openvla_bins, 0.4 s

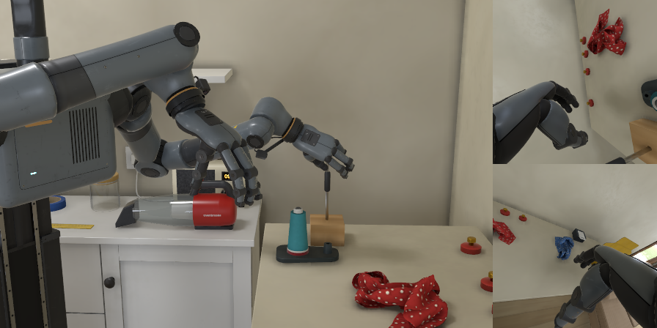R -38 39 1023, 1 97 25, 80 14 -58, 96, tips 17 -13 122, 29 106 124, 6 107 125, -18 107 121. L 221 12 1568, 54 51 67, -71 -16 69, 50, tips 17 -14 124, 27 -80 125, 6 -80 125, -13 -40 67. Base. Camera 631, -1 -97 -25

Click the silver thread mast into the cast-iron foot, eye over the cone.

128 128 128 128 128 128 255 128 128 128 128 128 128 128 128 128 128 128 128 96 139 170 158 134 99 132 128 128 128 128 128 128 128 128 128 128 128 128 128 128 128
